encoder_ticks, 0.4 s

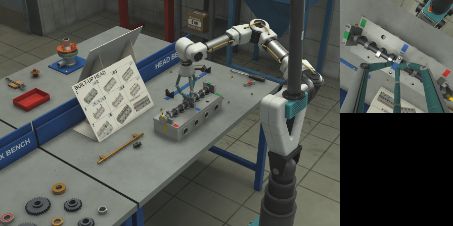R joints 114 22 -100 101 101 -91 -18, 592 -32 143, 5 -13 -99, -9 99 -14, 9, tips 0 -15 199, 5 7 197, -5 7 197. Torso joints 279. Base. Camera -777 1517 1388, 58 -60 -54, -72 -69 -2
3341,2298,912,3202,3202,1013,1842,9,0,-15,199,5,7,197,-5,7,197,279,0,0,2048

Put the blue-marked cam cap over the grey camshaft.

3335,2298,909,3204,3195,1018,1843,0,0,-1,194,-3,-2,192,2,-1,193,279,0,0,2048
